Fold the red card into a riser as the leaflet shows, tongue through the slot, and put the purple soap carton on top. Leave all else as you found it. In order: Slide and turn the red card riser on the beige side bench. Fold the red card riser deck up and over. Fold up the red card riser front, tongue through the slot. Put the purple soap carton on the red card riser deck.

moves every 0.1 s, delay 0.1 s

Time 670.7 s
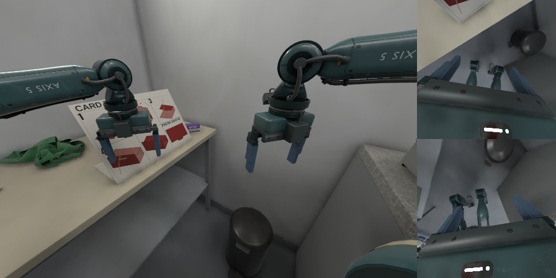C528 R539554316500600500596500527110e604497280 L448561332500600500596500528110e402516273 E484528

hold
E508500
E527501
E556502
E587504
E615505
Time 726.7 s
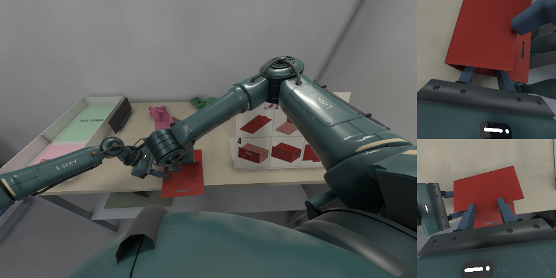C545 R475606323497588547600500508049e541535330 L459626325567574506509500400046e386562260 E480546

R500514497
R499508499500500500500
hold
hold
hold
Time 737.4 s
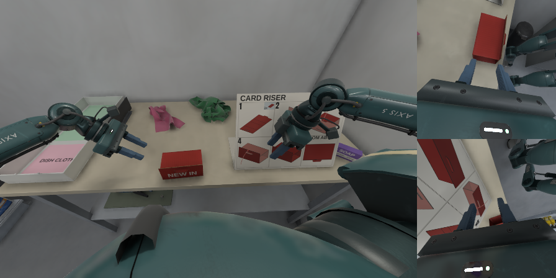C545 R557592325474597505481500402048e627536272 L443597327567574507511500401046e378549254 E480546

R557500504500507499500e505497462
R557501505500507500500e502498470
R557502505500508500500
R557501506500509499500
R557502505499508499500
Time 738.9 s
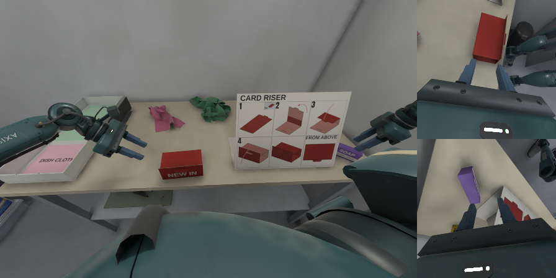C546 R647603340478596515443500418048e629537265 L443597327566574507511500401046e378549254 E480546

R516515516500502499500
R508507508
R502502503
hold
hold
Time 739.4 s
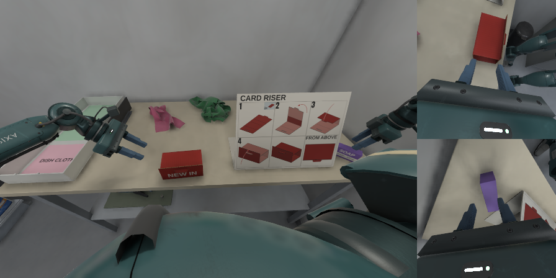C546 R655609347479597515440500420048e625539278 L443597327566574507511500401046e378549254 E480546

R496502499
R494505497500501500500
R494511496
R495516497
R497519499
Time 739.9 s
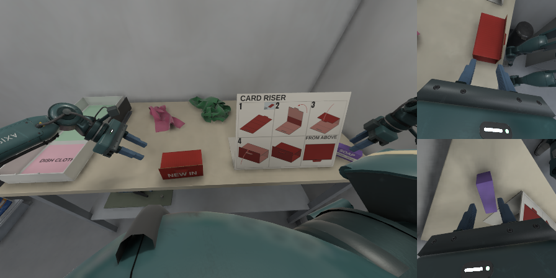C545 R653612347480597516440500420048e626539276 L443597327567574507511500401046e378549254 E480546

R499520500
R500516500
R500511499
hold
R500501500
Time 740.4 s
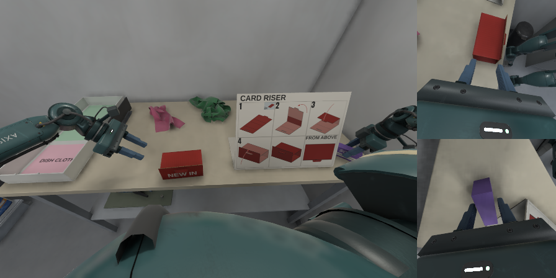C546 R652621346480597516440500420048e625540279 L443597327566574507511500401046e378549254 E480546

hold
hold
R500500500500500500497
hold
R500500500500500500497
hold
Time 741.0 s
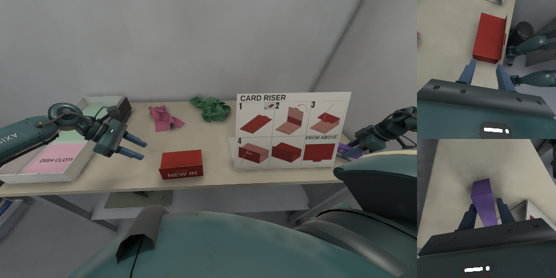C546 R652621346480597516440500420043e625540279 L443597327566574507511500401046e378549254 E480546

R500500500500500500497
hold
R500500500500500500497
hold
R500500500500500500497
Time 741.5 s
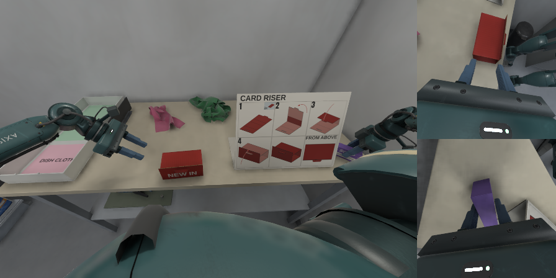C546 R652621346480597516440500420037e625540279 L443597327566574507511500401046e378549254 E480546

hold
R500500500500500500497
hold
R500500500500500500497
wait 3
R500491500
R500480499
R501469490500497500500
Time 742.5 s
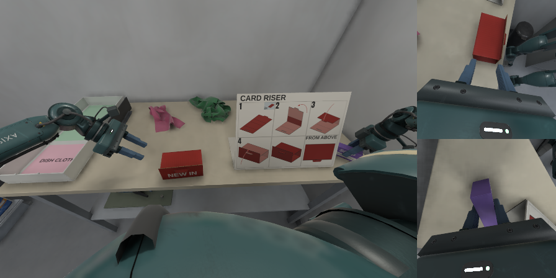C546 R652620346480597515440500420032e625540278 L443597327566574507511500401046e378549254 E480546

R501463478500494500500
R497463466500491500500e510493456
R488467461500488501500
R471476469500488501500
R454484481500489500500
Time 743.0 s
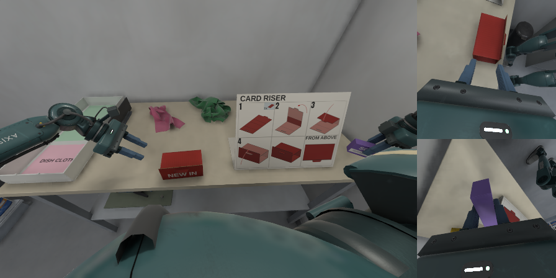C545 R650602333478597513451500413032e629536259 L443597327567574507510500401046e378549254 E480546

R445489490500491500500
R443492494500492501500e499497485
R443493496499492501500e500502494
R442493496499492501500
R441494496500492501500
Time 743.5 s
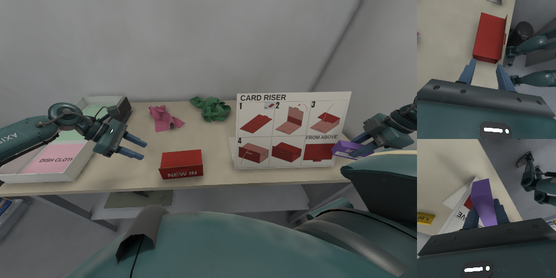C546 R622595326477597509467501406032e629534247 L443597327567574507511500401046e378549254 E480546

R442494496500493501500
R443493497500493501500
R443494496499492501500e501505516
R442494496499492501500
R443494497500493501500
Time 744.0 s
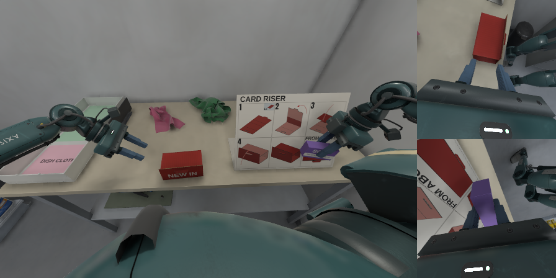C545 R590592324476597505481500402032e630533251 L443598327566574507511500401046e378549254 E480546

R443496497500494501500
R443497498500494501500
R444499499500494501500
R444499499500495501500
R444499499500495501500
